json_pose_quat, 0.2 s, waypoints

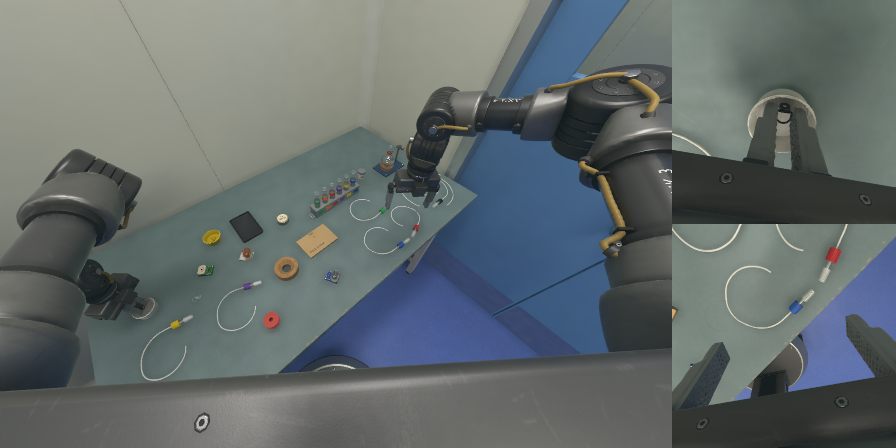R 580 -249 197, 0 0 -100, 0 -100 0, 110. L 361 572 31, 0 0 -100, 100 -10 0, 14. Base. Camera 125 -4 715, 60 -3 -80, -5 -100 0
{"right": {"position": [0.580, -0.249, 0.197], "rotation": [0.000, 1.000, 0.000, -0.001], "gripper": 0.110}, "left": {"position": [0.361, 0.572, 0.031], "rotation": [0.002, -0.740, -0.672, 0.001], "gripper": 0.014}, "base": [0.000, 0.000, 0.000]}

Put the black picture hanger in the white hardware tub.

{"right": {"position": [0.580, -0.249, 0.198]}, "left": {"position": [0.361, 0.567, 0.025], "rotation": [0.001, -0.740, -0.672, 0.000], "gripper": 0.000}}
